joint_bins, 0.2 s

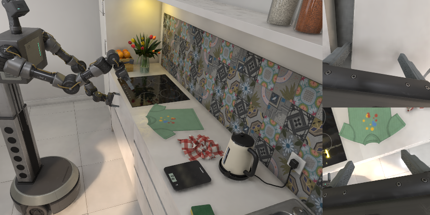R joints 61 -8 2 70 -9 -101 1, 767 -167 682, 49 11 -87, 21 -98 0, 110. L joints 42 24 -125 42 39 -47 22, 631 394 250, 91 28 -32, -30 -10 -95, 110. Torso joints 902. Base. Camera 854 -1577 1323, 7 86 -50, 100 -5 6

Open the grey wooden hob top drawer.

128 128 128 128 128 128 128 255 130 129 128 130 126 130 128 255 128 128 128 128
